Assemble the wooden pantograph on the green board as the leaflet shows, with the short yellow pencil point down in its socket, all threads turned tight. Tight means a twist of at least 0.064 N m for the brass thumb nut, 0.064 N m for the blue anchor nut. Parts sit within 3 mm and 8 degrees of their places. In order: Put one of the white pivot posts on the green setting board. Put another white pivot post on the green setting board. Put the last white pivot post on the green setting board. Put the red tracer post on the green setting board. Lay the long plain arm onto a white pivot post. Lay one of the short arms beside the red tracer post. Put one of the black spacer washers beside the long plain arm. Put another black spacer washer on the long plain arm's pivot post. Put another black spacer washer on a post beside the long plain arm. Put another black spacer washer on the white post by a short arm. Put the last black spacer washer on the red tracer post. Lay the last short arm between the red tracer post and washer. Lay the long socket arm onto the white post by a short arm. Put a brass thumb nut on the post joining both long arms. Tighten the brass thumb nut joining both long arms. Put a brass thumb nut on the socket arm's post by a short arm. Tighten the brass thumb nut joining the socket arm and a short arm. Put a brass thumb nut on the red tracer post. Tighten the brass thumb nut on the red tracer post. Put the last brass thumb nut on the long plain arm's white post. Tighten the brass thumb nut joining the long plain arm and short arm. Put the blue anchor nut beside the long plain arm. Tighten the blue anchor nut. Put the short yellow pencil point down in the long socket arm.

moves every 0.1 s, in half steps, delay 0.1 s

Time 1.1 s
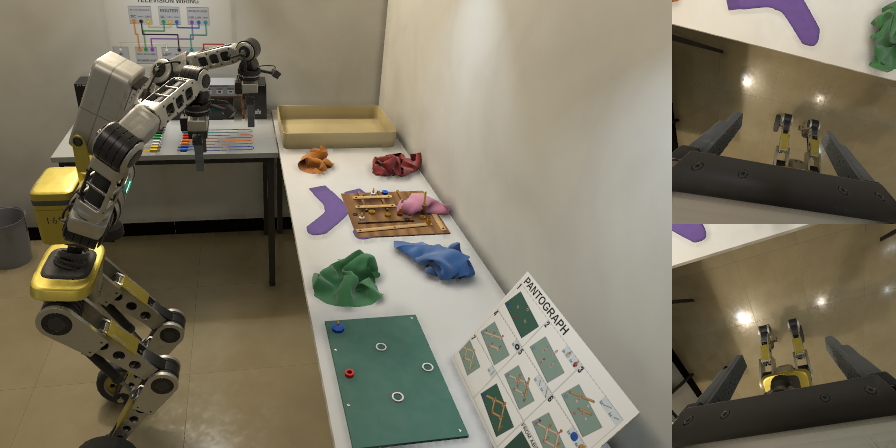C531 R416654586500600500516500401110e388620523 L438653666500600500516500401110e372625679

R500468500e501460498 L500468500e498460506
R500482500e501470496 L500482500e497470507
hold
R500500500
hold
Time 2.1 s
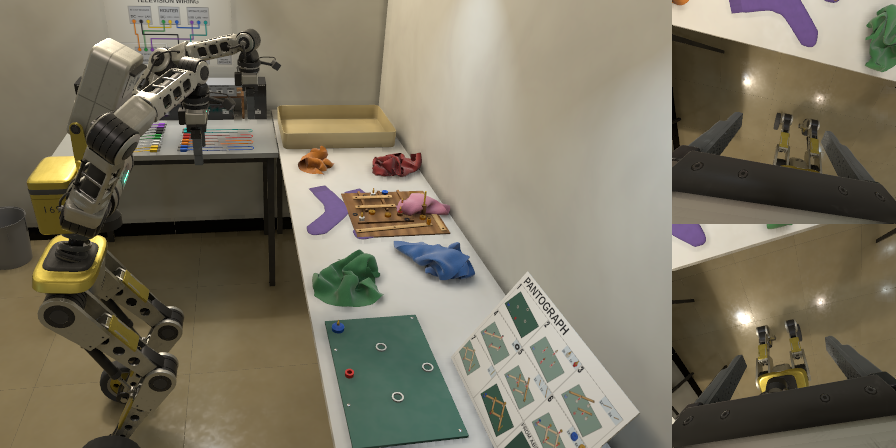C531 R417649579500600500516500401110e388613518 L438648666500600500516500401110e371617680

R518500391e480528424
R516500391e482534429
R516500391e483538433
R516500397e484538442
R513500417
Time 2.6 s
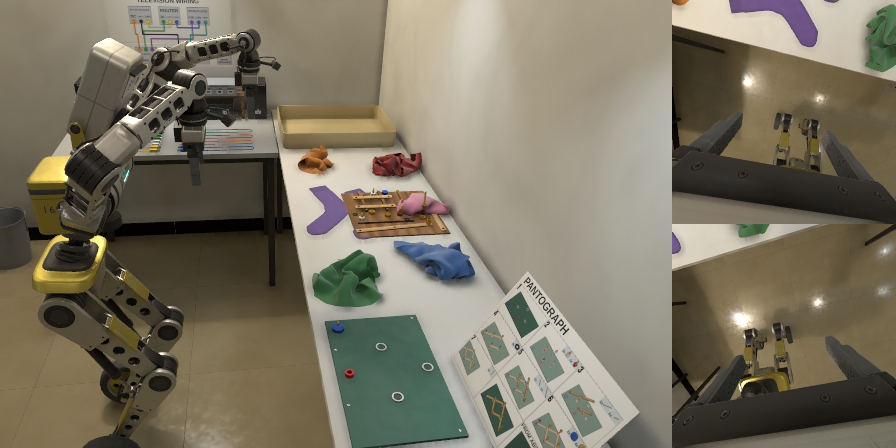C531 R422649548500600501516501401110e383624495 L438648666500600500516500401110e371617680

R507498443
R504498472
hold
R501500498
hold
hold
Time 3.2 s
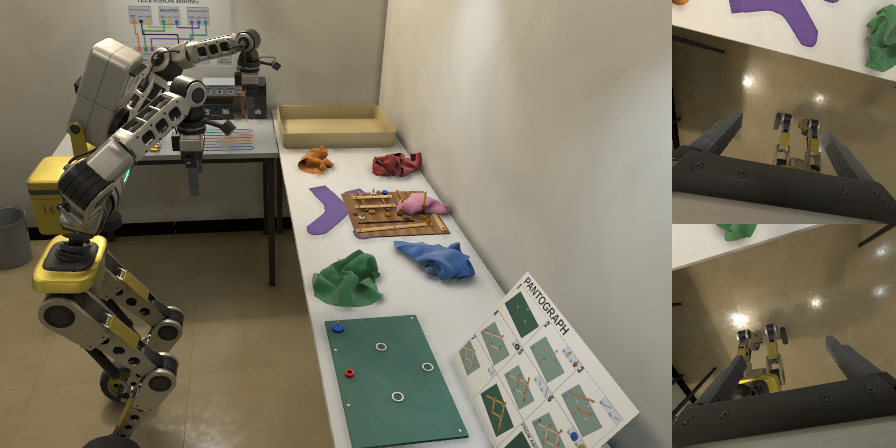C531 R424649540500600500516500401110e382627491 L438648666500600500516500401110e371617680

L500502500
L503506499497500501500
L505514498493498502500
L505520498490498503500e510518519
L505526498486496503500e517524528
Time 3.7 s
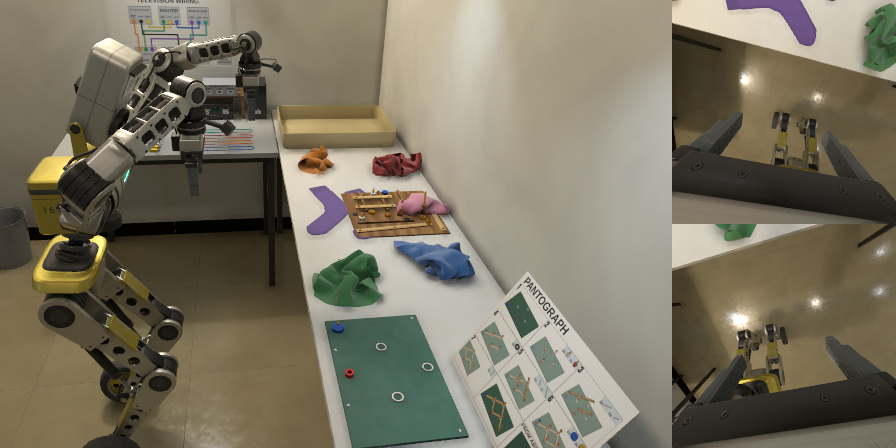C531 R423649540500600500516500401110e382627491 L439650666499600496517496401110e373619682

L508530497483494504500e516532532
L510536497481494505500e519536535
L509540499476492506500e517544541
L507540503474490507500e514550546
L506542507471486508500e514558548
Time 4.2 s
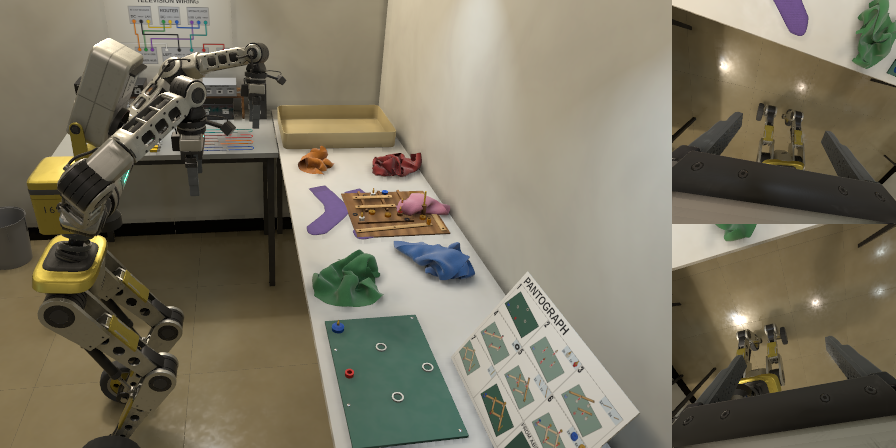C531 R424649540500600500516500401110e382627491 L441659665495598479523480405110e376626690

L506542511471482508500e509564550
L504542519469478507500e503570555
L500540528469476509500e494574555
L498538538469472509500e484576554
L497538548469466509500e477578553
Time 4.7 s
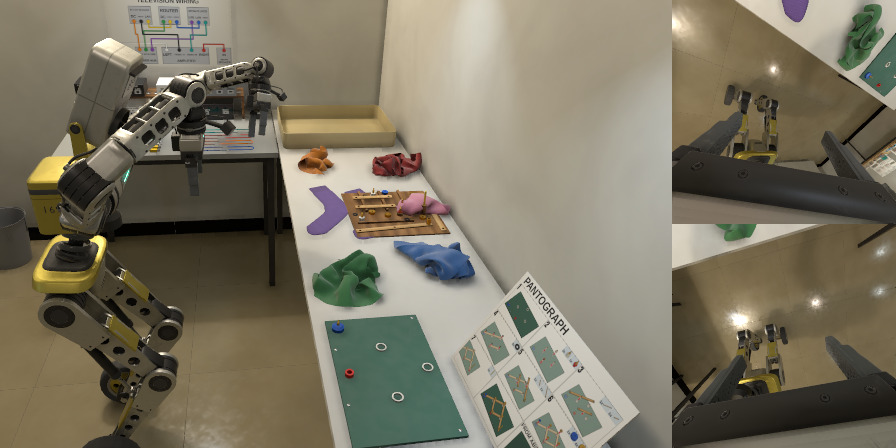C531 R423648540500600500516500401110e382627491 L442670670495587452542458420110e377644703

L490536558468462511500e465580553
L484534571470458512500e457578550
L479530582472454511500e446570546
L471528592476450512500e435564541
L462522599480448512500e428558537
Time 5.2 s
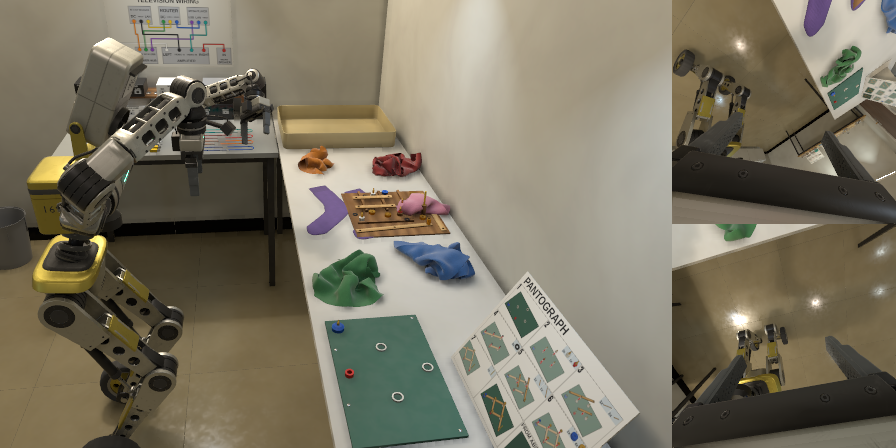C531 R424649540500600500516500401110e382627491 L438679689511571431571446456110e367664717

L455518607484446513500e419548531
Re500500500 L445512610487444512500e413532525
Re498500499 L436506610491444514500e409520519
L425500611496444516500e408506512
L419498606501444520500e409492508
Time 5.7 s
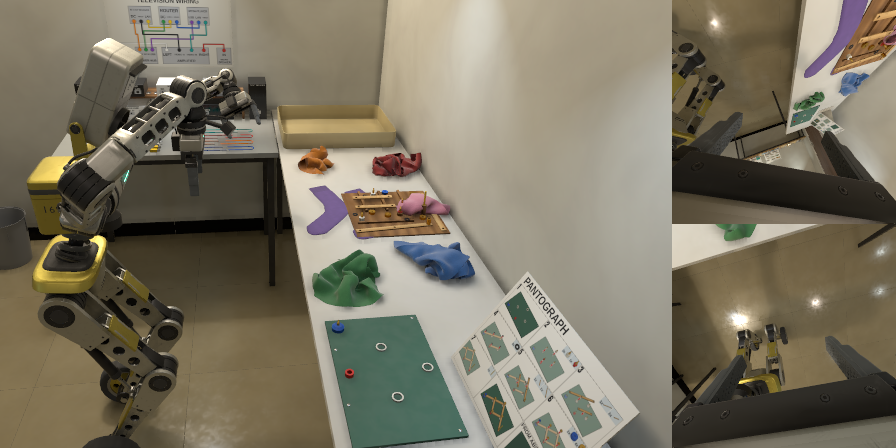C531 R423649540500600500516500401110e382627491 L421682720541566437588454509110e340675725

L411500599506446524500e412480500
L408504589508450529500e422474496
Re499496497 L405508579511454534500e429462490
L404508570514456537500e436452484
L397506568517454545500e443438482
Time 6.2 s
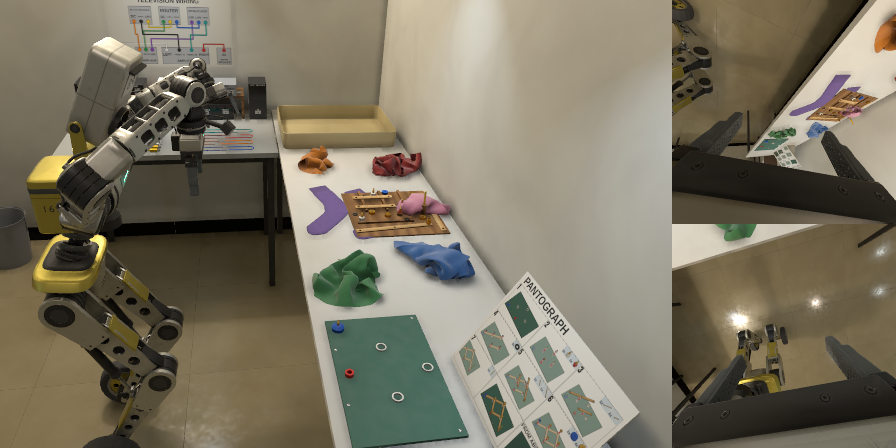C531 R423649540500600500516500401110e382627491 L400683740546578458586471542110e323670724

L395494562519456546500e452432479
L409490547517464541500e466434478
L424492535514468537500e476442478
L434484528515472534500e484444479
L443480521514476531500e493452480
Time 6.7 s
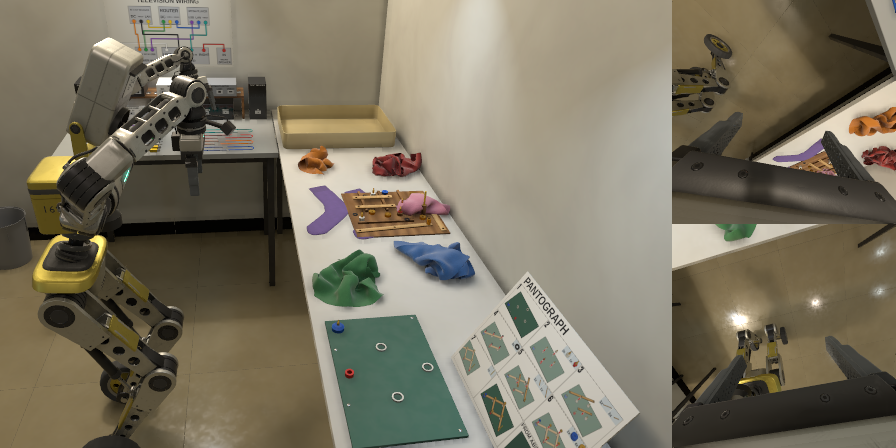C531 R423649540500600500516500401110e382627491 L374681754521597486571495571110e311652717

L453478516513478527500e496456481
L463480514513482522500e498460482
L469480509510486519500e500466483
L476484506508490514500
L485488505507492509500
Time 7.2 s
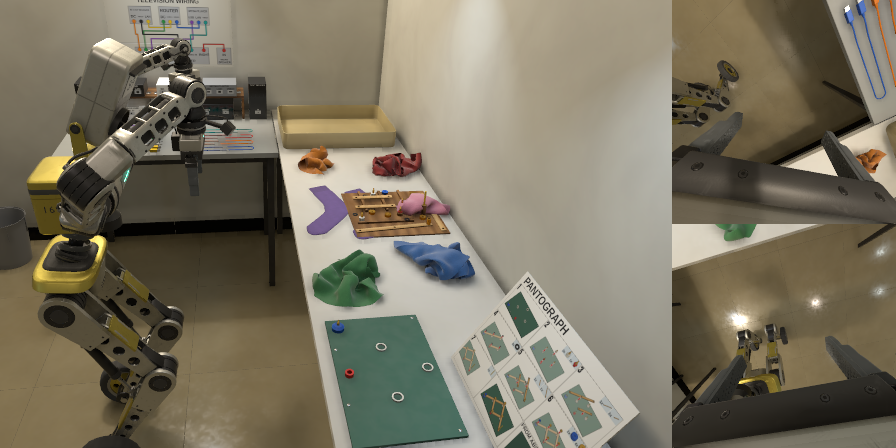C531 R423649540500600500516500401110e382627491 L365676757504600497560500580110e311643713

L492492503504496506500
L497496501501498503500
hold
hold
B501500499
B507500497
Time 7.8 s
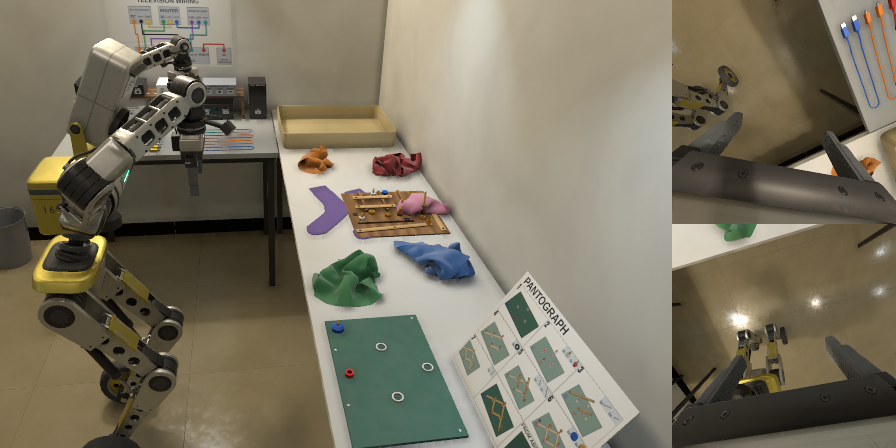C531 R423648540500600500516500401110e382627491 L363675758500600500557500582110e312641712

B517500494
B528500491
B537500487
B546499484
B553499481
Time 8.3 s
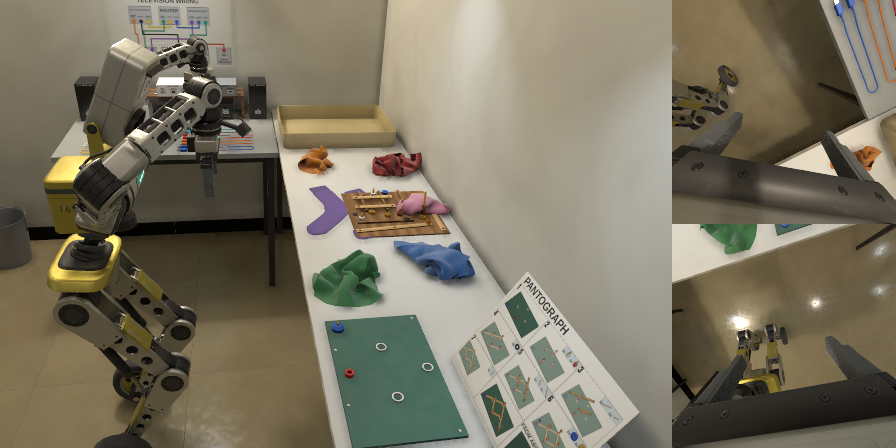C531 R437648538500600500512500401110e393627492 L385675758500600500560500580110e332641715

B559499479
L503500499 B564499477
R500500500 B567498476
L503500499 B569498475
B570498475
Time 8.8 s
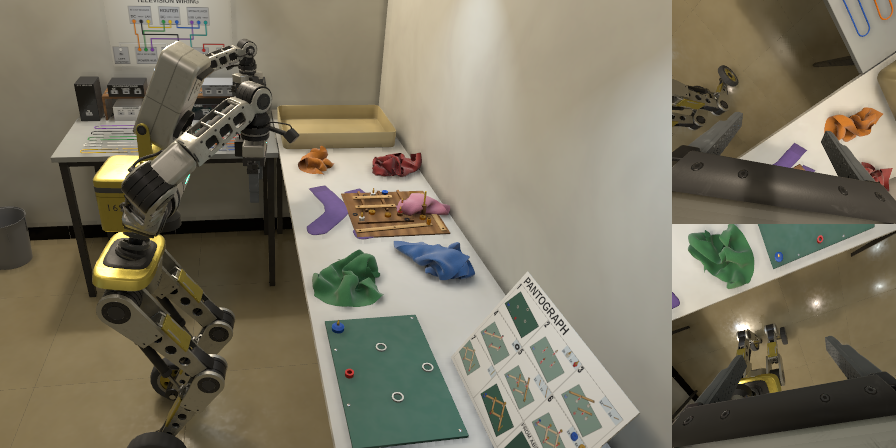C531 R466649533500600500503500400110e418627490 L434675757500600500567500574110e376641719

B569499476
B566499477
B561499478
B555499480
B549499482
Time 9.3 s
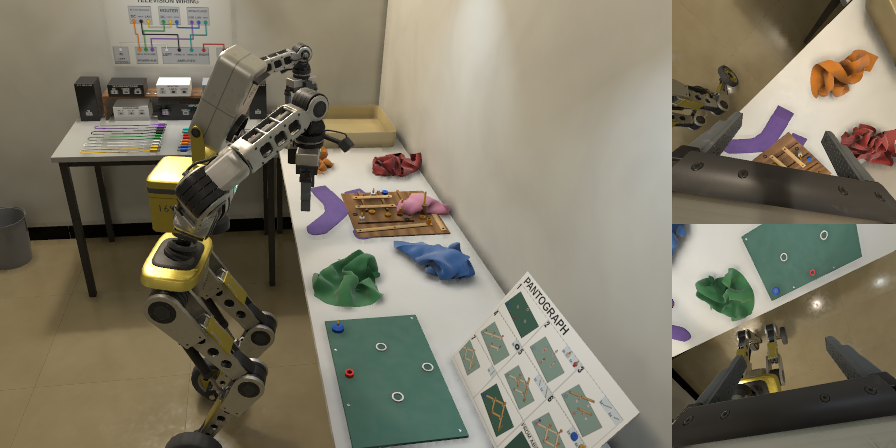C531 R492649527500600500495500400110e439627488 L478675752500600500573500569110e413641719

L497500501 B541499485
B532499488
B523500492
R497498501 B513500496
L497500501 B504500496
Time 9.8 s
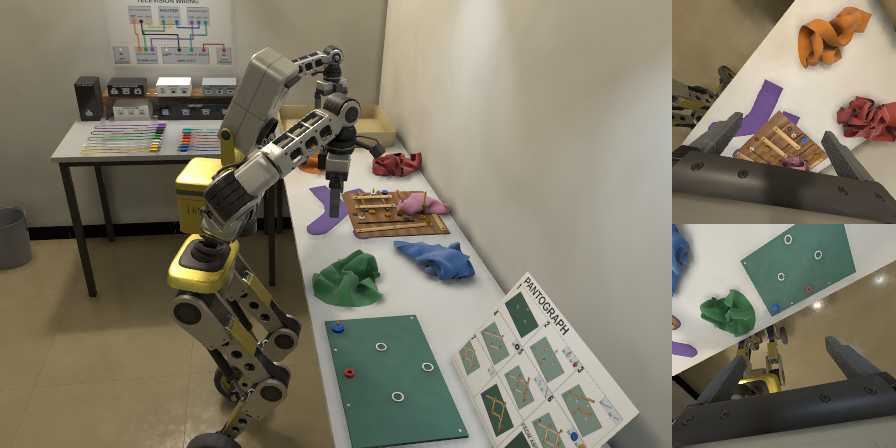C531 R507649522500600500491500400110e454627485 L502675748500600500576500565110e440641717

B499500488
B499500474
L503500499 B500500460
R501502498 L505500498 B501500448
B501500438
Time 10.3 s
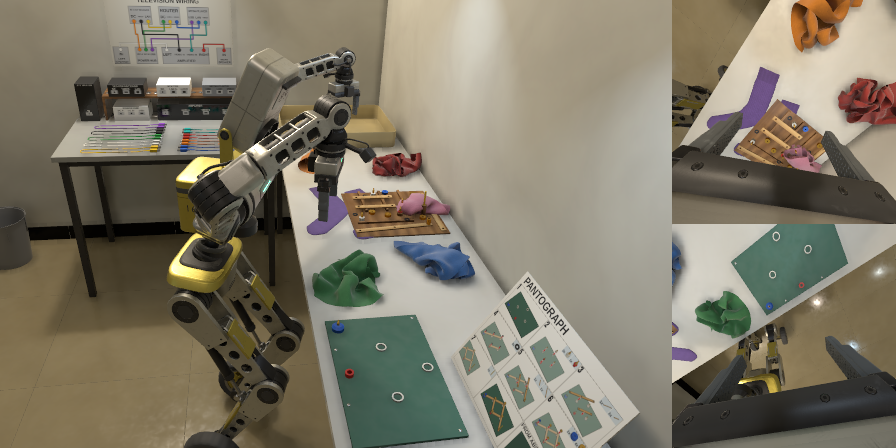C531 R500648516500600500482500402110e447627484 L516675741500600500581500558110e449641716

L501500498 B500500430
B500500426
R498500499 B500500426
B500500428
B500500433
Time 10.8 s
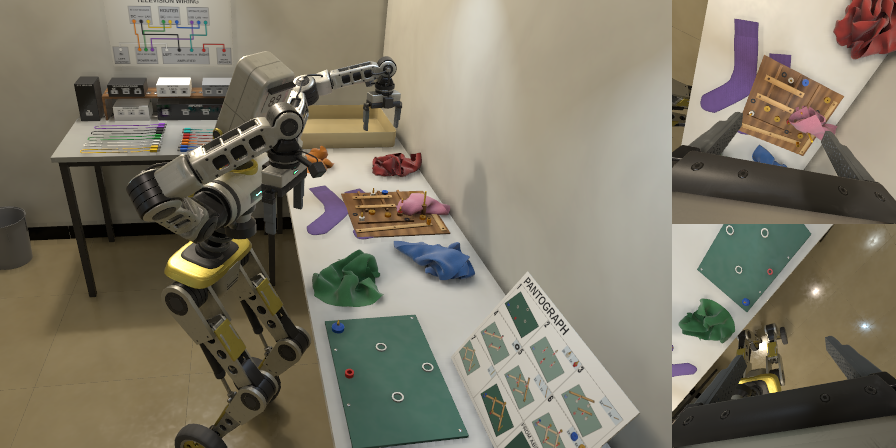C531 R474649499500600500455500411110e411627484 L554675710500600500594500533110e485641704

B500500441
B500500452
L499500502 B500500465
R502500501 B500500479
L499500502
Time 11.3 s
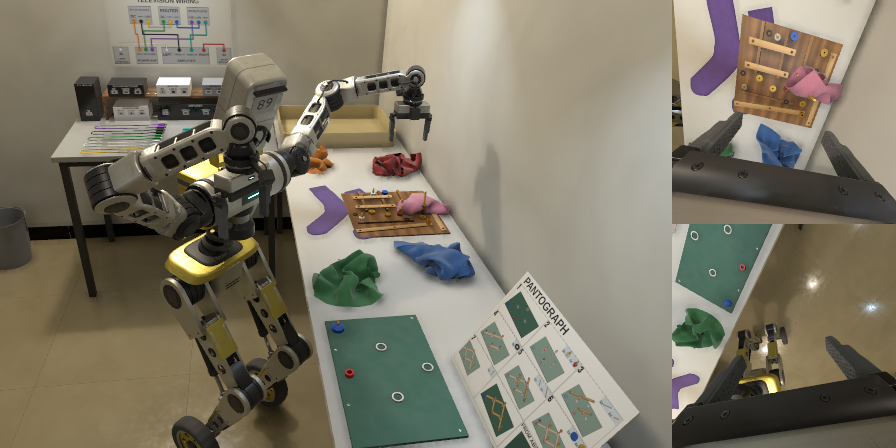C531 R457649493500600500441500419110e394627489 L570675689500600500599500517110e501641694

L499500504
R502500501
hold
hold
hold
B500500507
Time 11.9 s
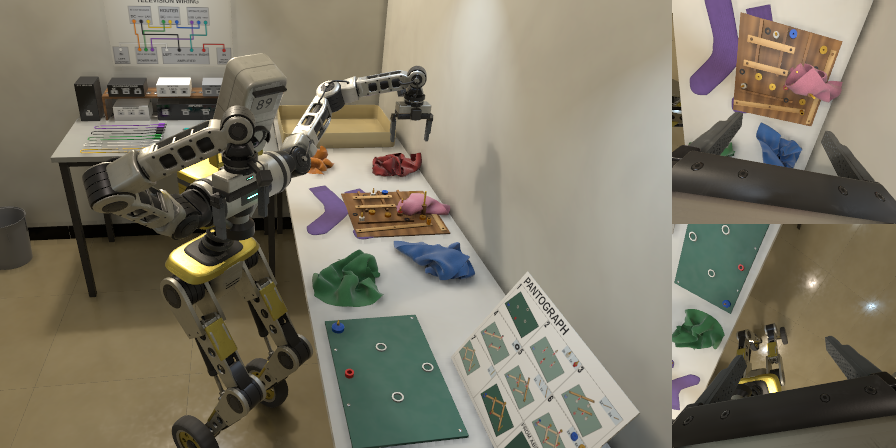C531 R458649493500600500441500419110e394627489 L570675689500600500599500517110e501641695

B500500523
L499500502 B500500541
R501500503 L499500504 B500500552
R502500501 B500500551
B500500540
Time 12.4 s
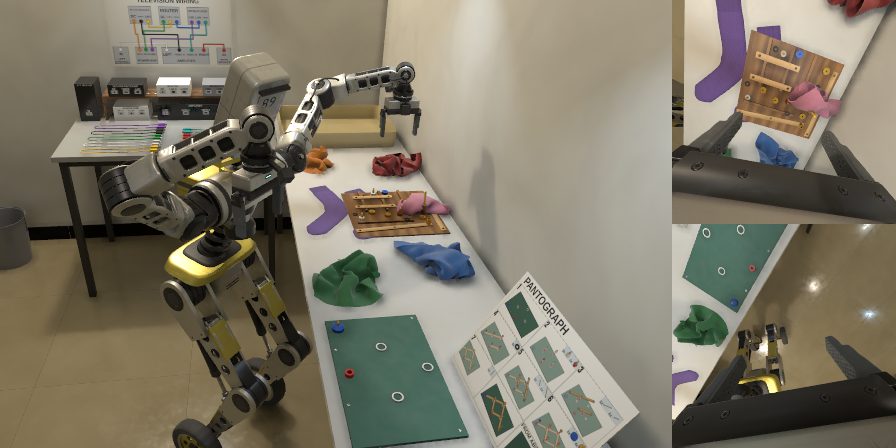C531 R470649498500600500451500413110e410627485 L557675706500600500596500529110e486641704

B500500522
R498500499 L501500498
L501500496
hold
hold
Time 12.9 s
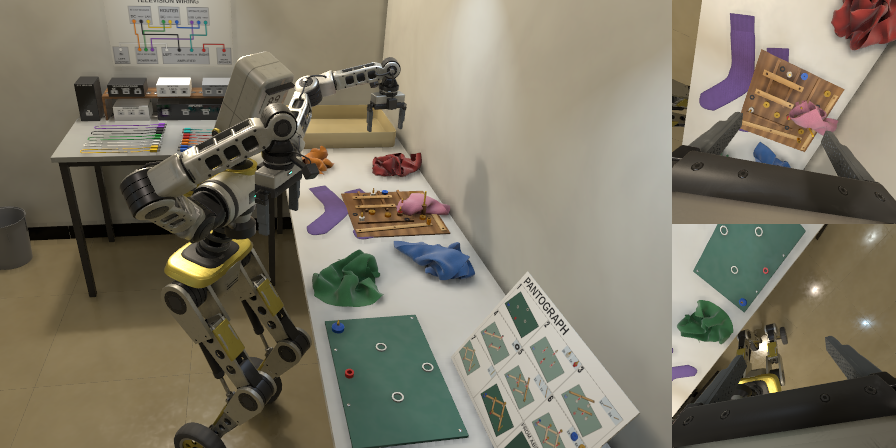C531 R476649500500600500456500410110e414627484 L551675713500600500594500535110e482641706

hold
L492516486500502500460e487496501
L485536471500504500460e471492502
L478556457500506500460e463498507
L471570446500506500460
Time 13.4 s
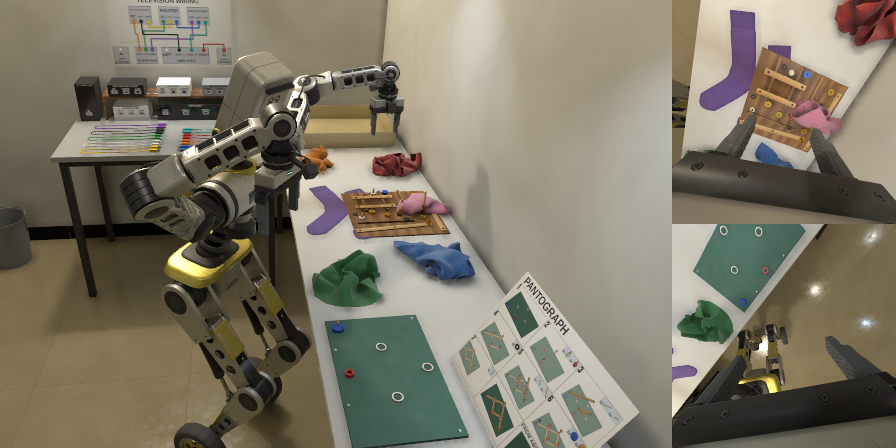C531 R476649500500600500456500410110e414627484 L550678710500600500594500533070e480640706

L469576441500508500478
L468578438500508500500
L468578438500508500500
L467578440500508500500
L469578441497508501500
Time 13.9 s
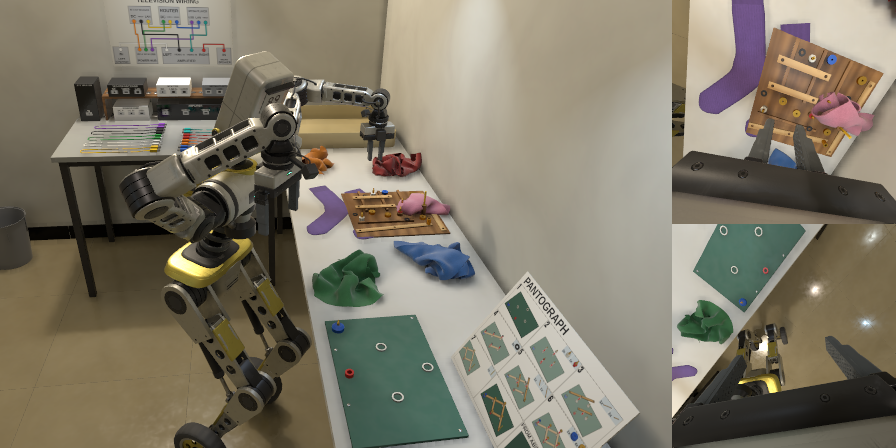C531 R476649500500600500456500410110e414627484 L542699694500600501596500526028e471642708

L471578442497508501500
L475584448500508500500
L479592460500506500500
L486598475
L494594489
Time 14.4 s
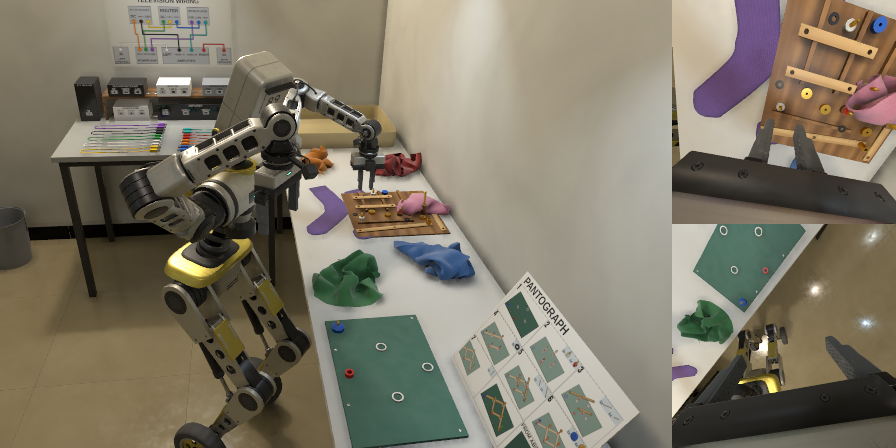C531 R476649500500600500456500410110e414627484 L535721680500600500598500520028e472644709

L499576497
L500552500
L500526500
L500508500
hold
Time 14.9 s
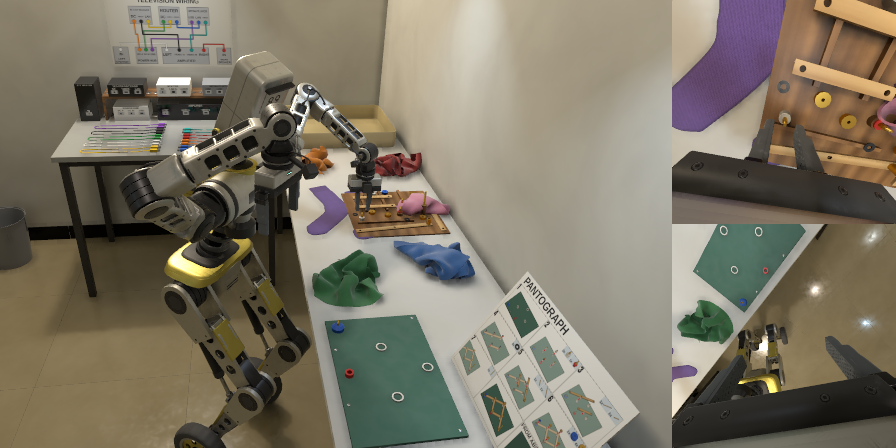C531 R476649500500600500456500410110e414627484 L534739679500600500598500520028e479648710

hold
L502518501501502498500
L502536501
L501544503
L502538501
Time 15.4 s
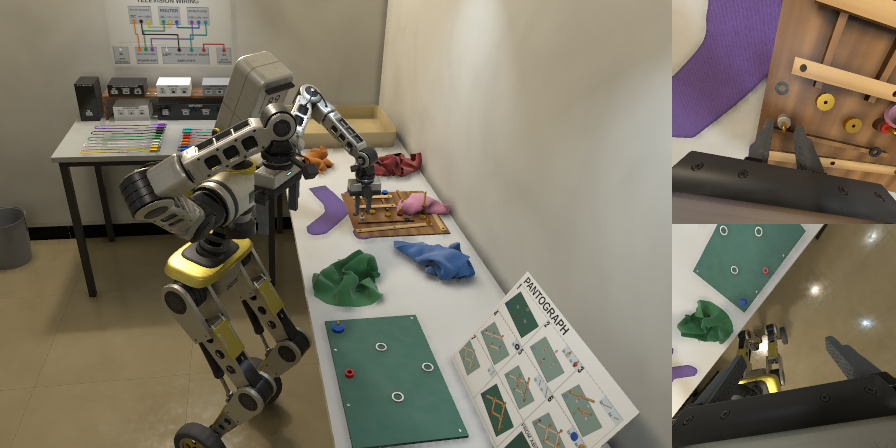C531 R476649500500600500456500410110e414627484 L534744679501600500598499519028e481650710

L500526500
L500512500
hold
hold
L500500500500500500472
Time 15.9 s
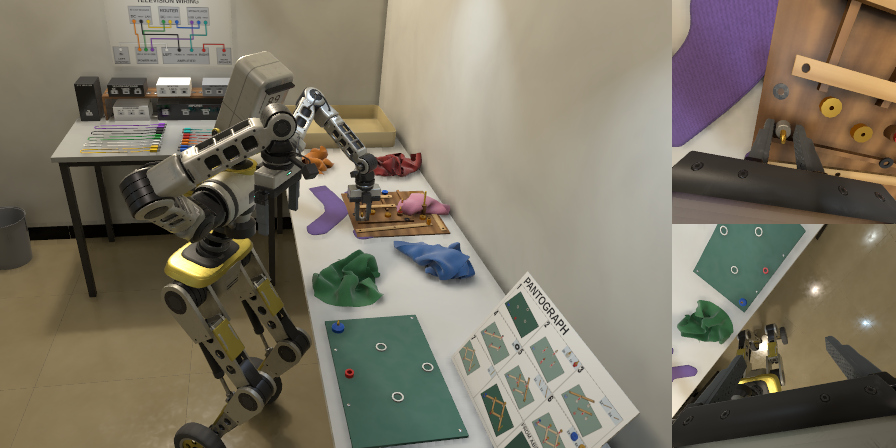C531 R476649500500600500456500410110e414627484 L534748679501600500598499519028e484652710

hold
hold
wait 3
L498476499
L498448499
L500420500
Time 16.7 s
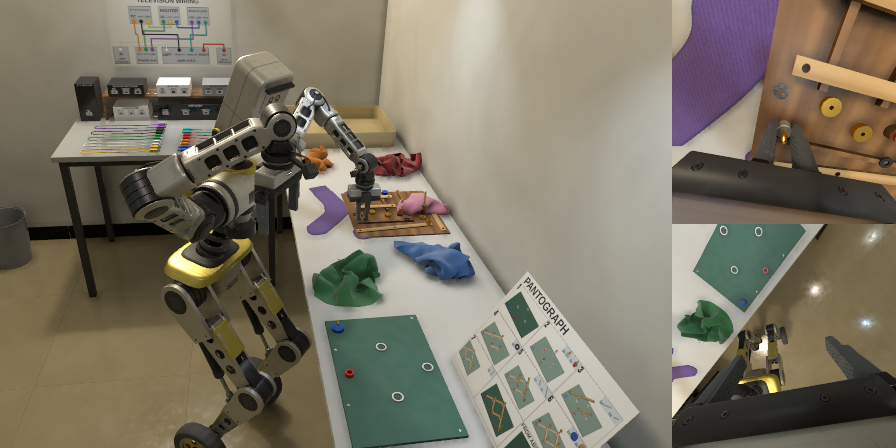C531 R476649500500600500456500410110e414627484 L534747679500600500598500519019e483651710

L501402498
L508398486e470486499
L515406467499502502500
L526430439499508502500
L535458415502514501500
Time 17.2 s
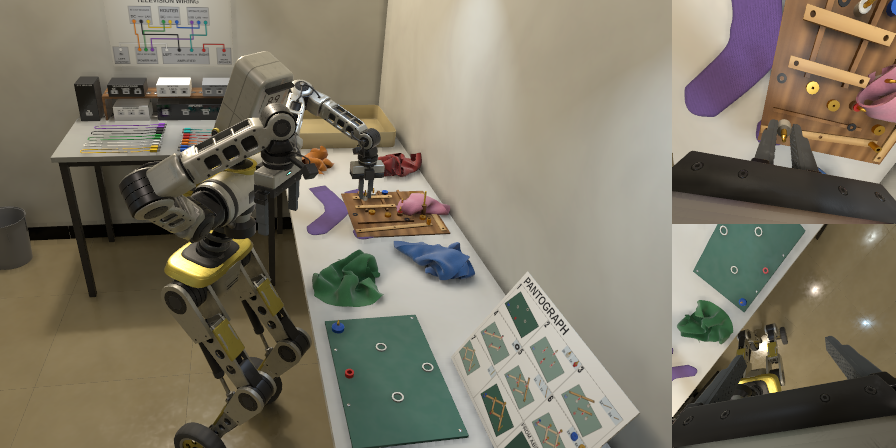C531 R476649500500600500456500410110e414627484 L536720674501600500598499518019e478647710

L539484404500514500500
L541498404499514502500
L537502414499512502500
L532502427498508499500
L528500432499506497500e584632444
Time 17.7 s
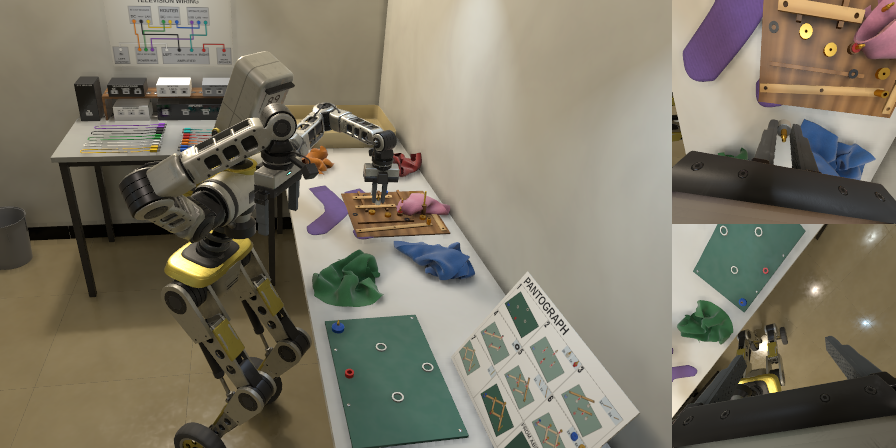C531 R476649500500600500456500410110e414627484 L546717652499600501600501506019e500668707

L533500420500510500500e588592422
L539500404500514500500e588556410
L542500396500514500500e579526410
L541500398501514498500e570498411
L541500400501514498500e559482418
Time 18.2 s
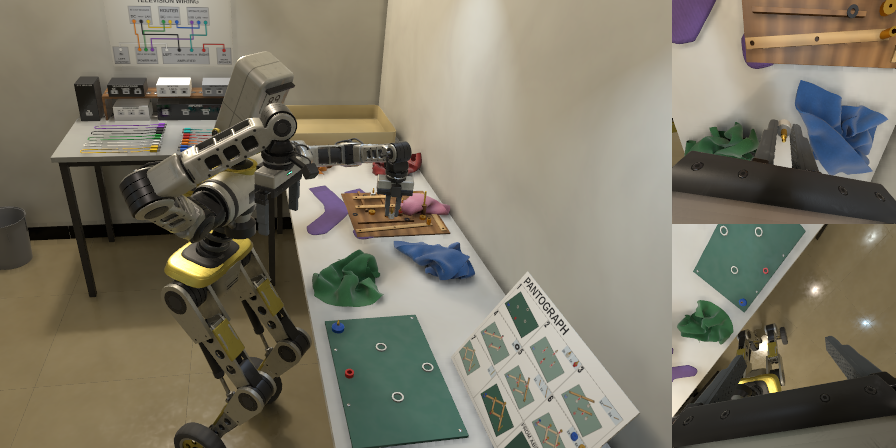C531 R476649500500600500456500410110e414627484 L556717627499600500600501495019e526690683

L539500404498512499500e549474422
L533502420498510499500e536470439
L523502445498508499500e523476457
L513502471e510488478
hold
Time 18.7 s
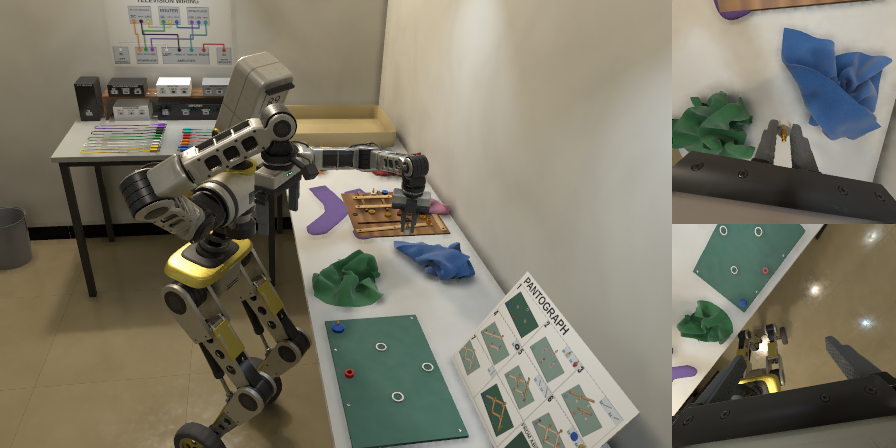C531 R476649500500600500456500410110e414627484 L564717608500600501599500486019e535684669

hold
hold
B500500496
B500500484
B500500466
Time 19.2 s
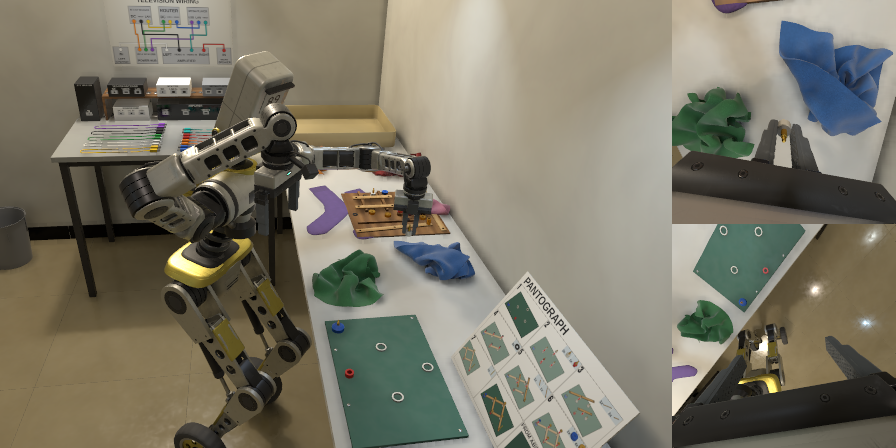C531 R475649500500600500456500410110e412627484 L565717606500600500599500485019e536684667

R498500499 L499498497 B500500450
R496500499 L500498496 B500500440
B500500438
B500500443
B500500454
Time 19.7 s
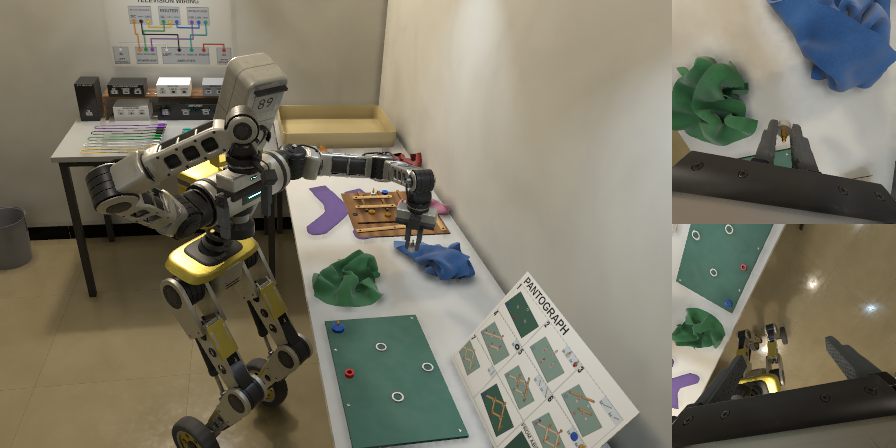C531 R455649493500600500439500421110e389627490 L564717579500600501594500466019e549684643

B500500471
R502500501
R504500501 L500502504
hold
L500500500
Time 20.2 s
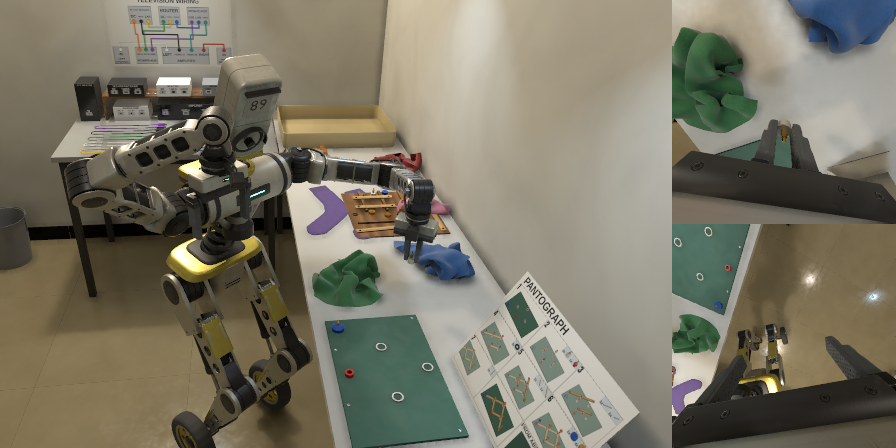C531 R448649491500600500433500425110e384627493 L563717570500600500591500459019e551684637

hold
hold
hold
L491500479500504500500e502494484
L479500453500508500500e504482461
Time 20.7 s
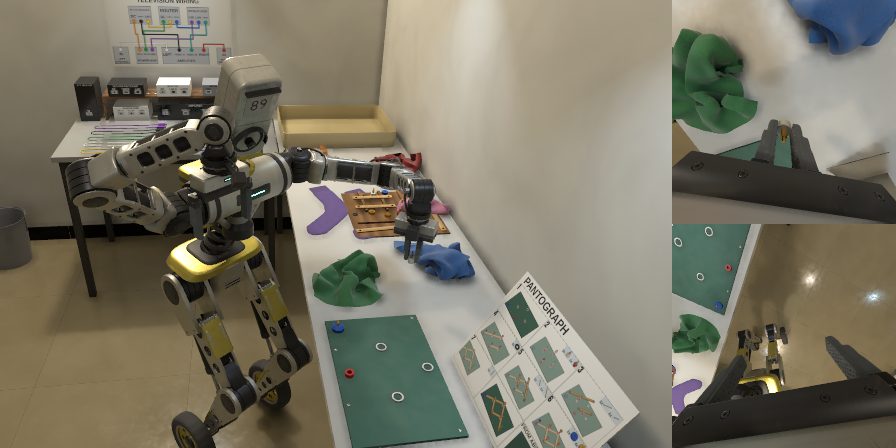C531 R448649491500600500434500425110e384627493 L563717569500600500591500459019e551683636

L470500426500512500500e504470439
L464500409500516500500e500464421
L459500401498518499500e494472414
L459500401498518499500e487484411
L459500401498516499500e480488407
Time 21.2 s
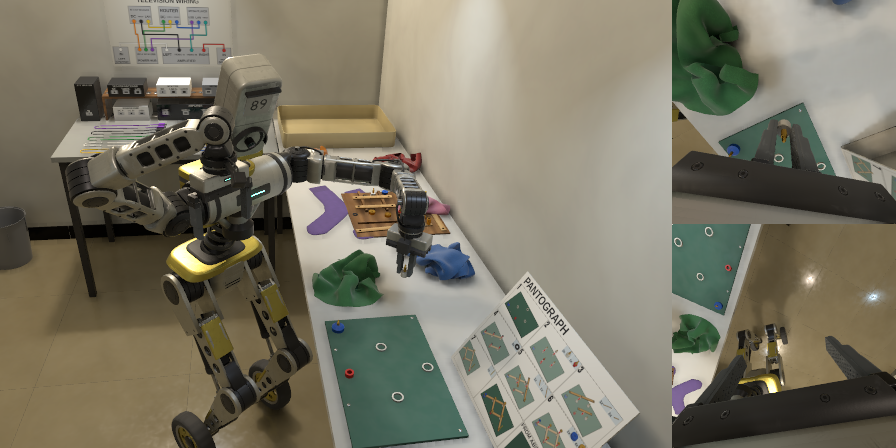C531 R448649491500600500433500425110e384627493 L554717547500600500585500447019e550676615

L459500401498516499500e472492401
L459502401498518499500
L460508403500518500500
L464532415500516500500
L473560432498512499500
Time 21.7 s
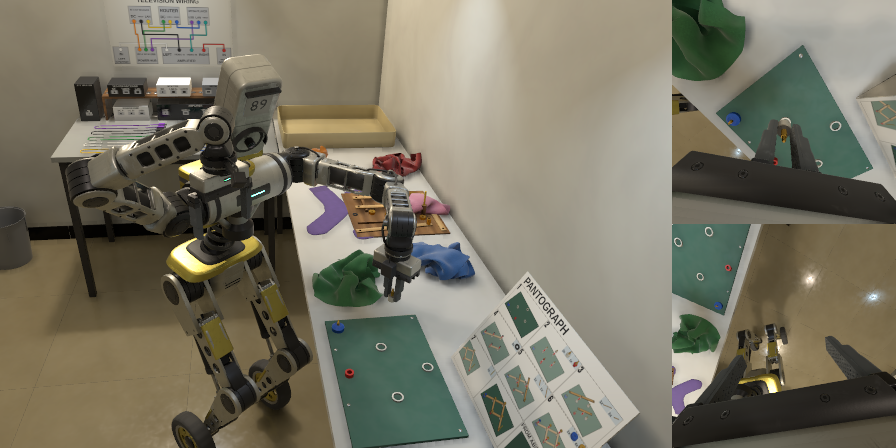C531 R448649491500600500434500425110e384627493 L543718521500600501576501435019e540675590

L485588462
L495596485498502499500
L499582497
L500558500
L501530503
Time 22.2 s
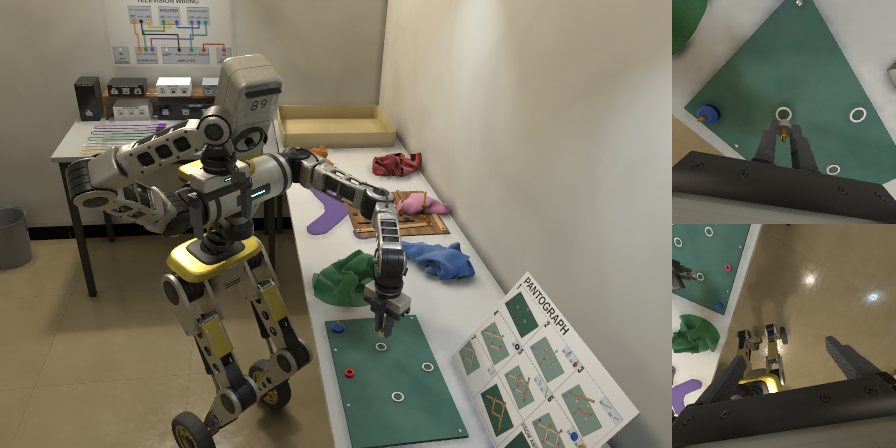C531 R448649491500600500434500425110e384627493 L540738514500600500573500431019e537683586

L502510501
hold
hold
hold
L499504502
L499510502
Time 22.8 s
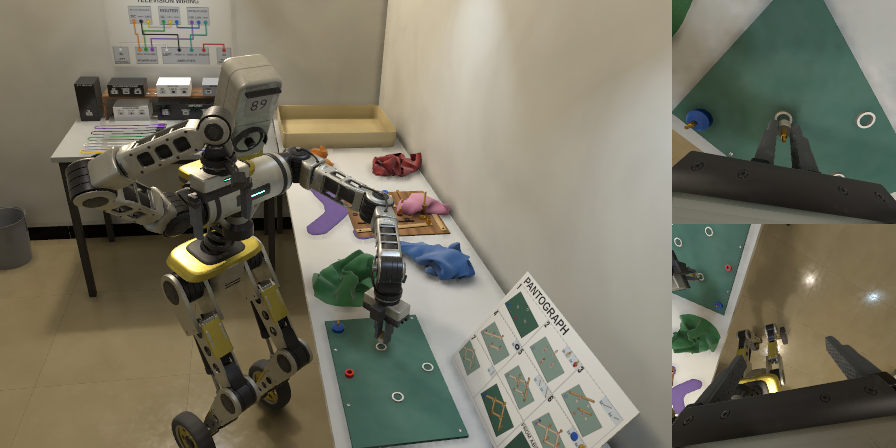C531 R448649491500600500434500425110e384627493 L540742514500600500573500431019e536685586

L499512502
L500510500
L500510500
L500512500
L500512500
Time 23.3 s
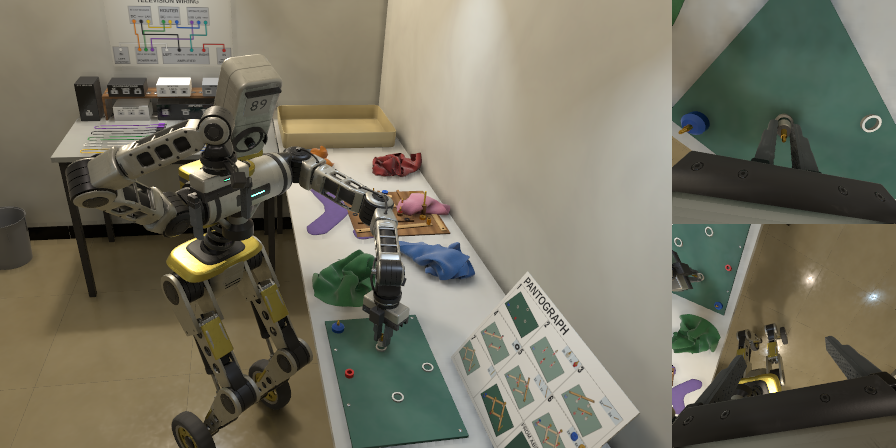C531 R448649491500600500434500425110e384627493 L540745514500600500573500432019e536687586

L500512500
L500512500
L500510500
L500506500
hold
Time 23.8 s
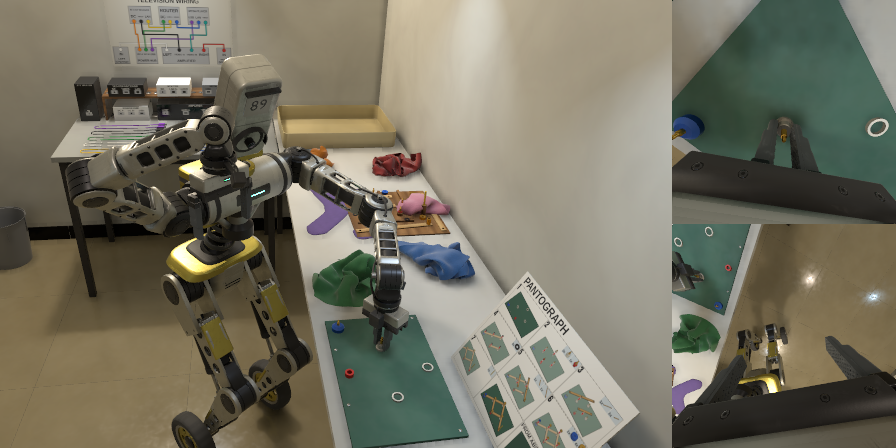C531 R448649491500600500434500425110e384627493 L540747514500600500573500431019e536688586

hold
L500504500500500500511
hold
hold
L500498500
L500486500
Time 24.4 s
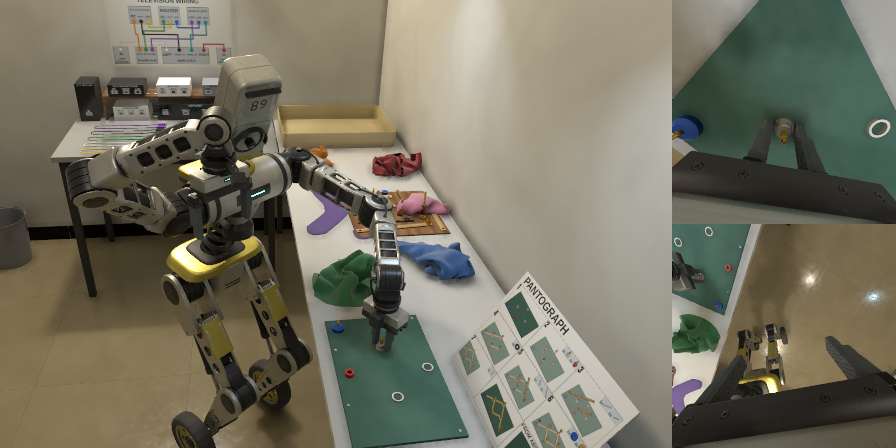C531 R448649491500600500434500425110e384627493 L540748514500600500573500431030e536688586

L502468501
L500448500
L500430500
L501416503
L503406508
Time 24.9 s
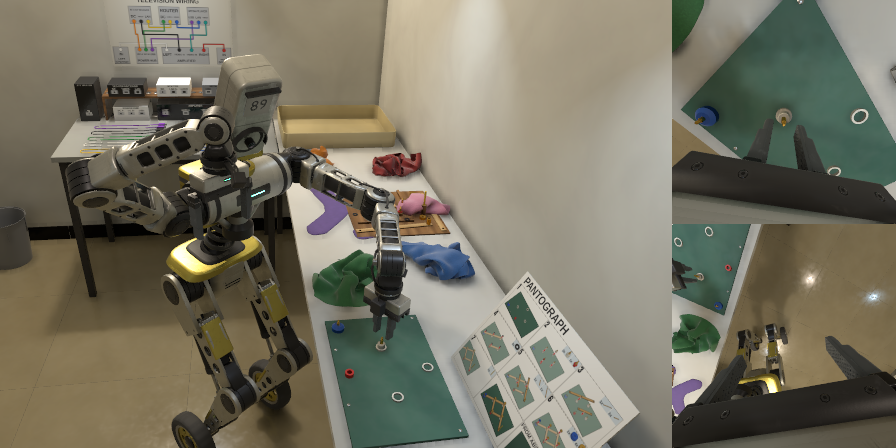C531 R448649491500600500434500425110e384627493 L540733514500600500573500431030e537681587

L507416522500486500494
L514440542500464500500
L523466562502446501500
L529486575501436503500
L530498584499430502500
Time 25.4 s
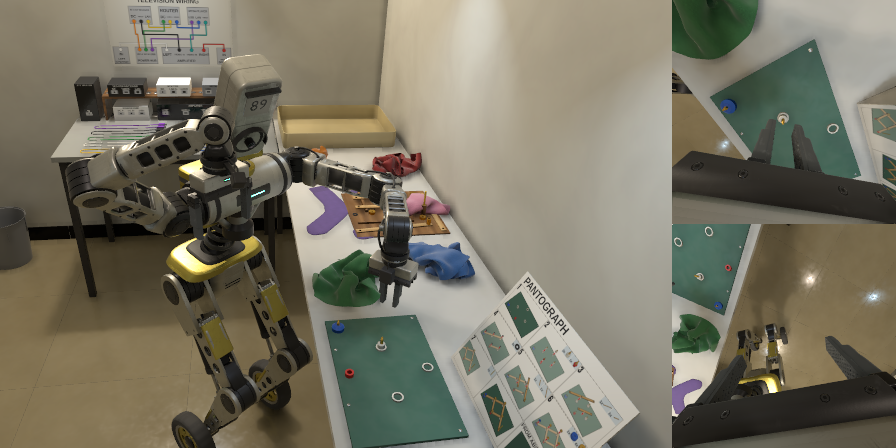C531 R448649491500600500434500425110e384627493 L544718525500600500589500455024e542675594

L529502586500430500500
L532500585502430501500
L532500585502430501500
L531500587502430501500
L529500586500430500500
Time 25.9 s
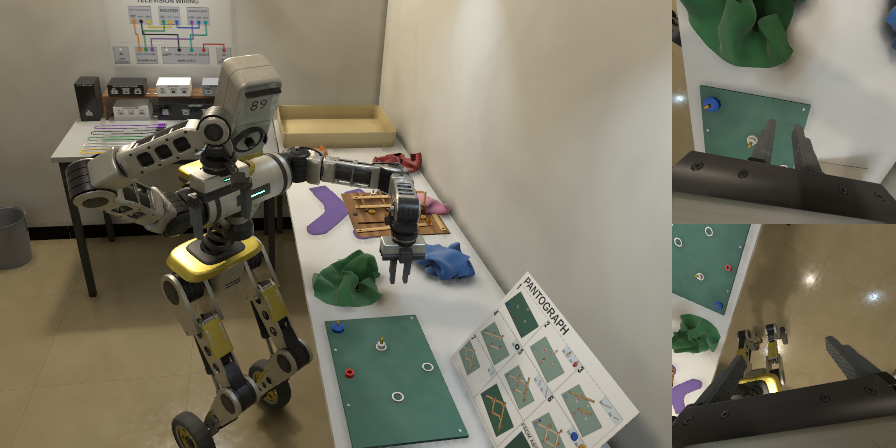C531 R448649491500600500434500425110e384627493 L552719548500600500598500518024e550677617

L530500584500430500500
L530500584502430501500
L531500587501430503500
L531500587500430500500
L530500584500430500500
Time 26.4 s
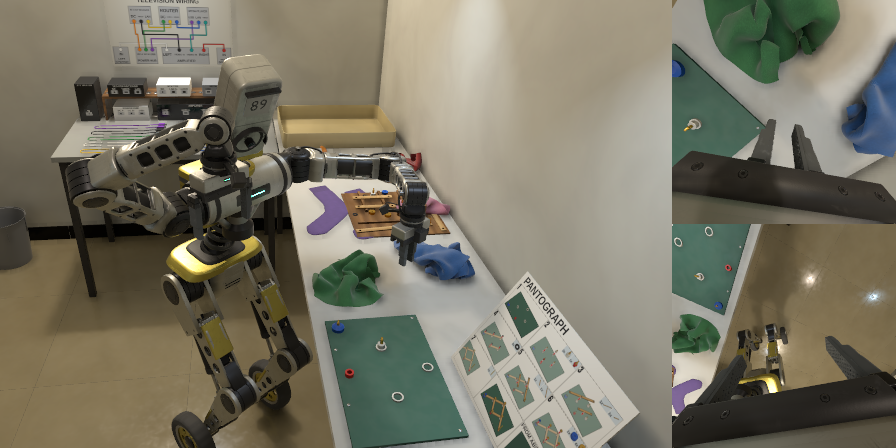C531 R448649491500600500434500425110e384627493 L561719573500600499562500578024e550678644

L530500582500432500500
L526500572502440501500
L520500555502456501500
L511500532500474500500
L506500513500488500500
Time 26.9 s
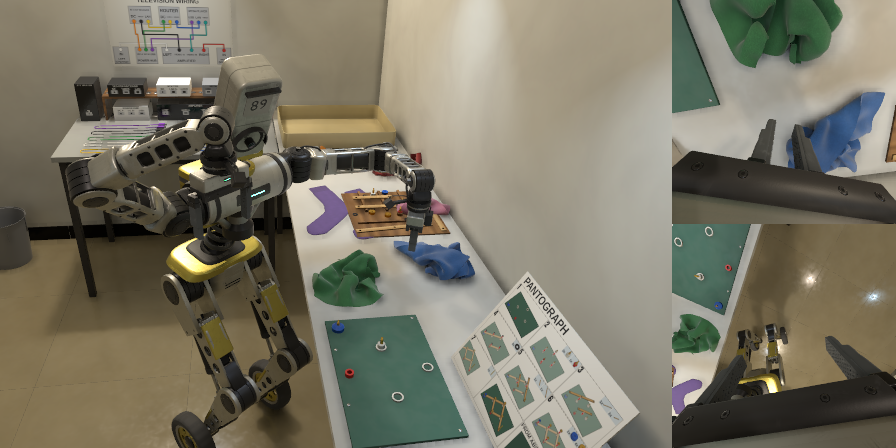C531 R448649491500600500434500425110e384627493 L566718590500600499520501598024e546678658

L501500503
hold
hold
B500500504
B500500515
B500500531
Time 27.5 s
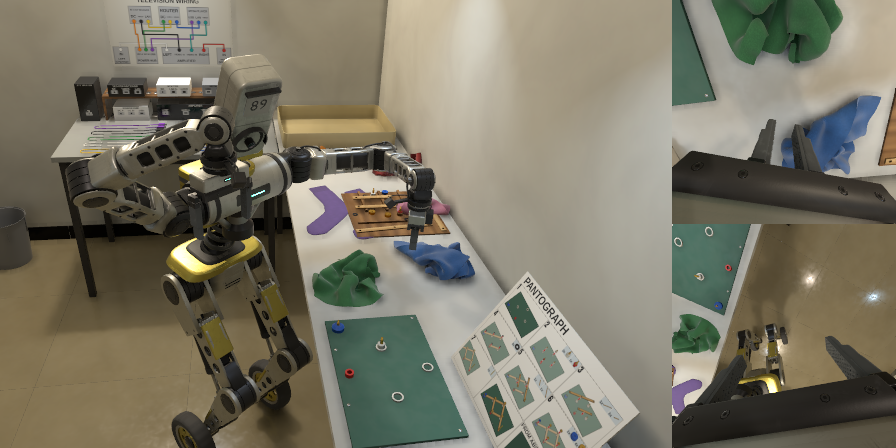C531 R448649491500600500434500425110e384627493 L566718591500600500518500598024e546678658

R502500501 L501502503 B500500546
B500500558
R502500501 L501500503 B500500566
R502500501 L499500502 B500500571
L499500502 B500500571
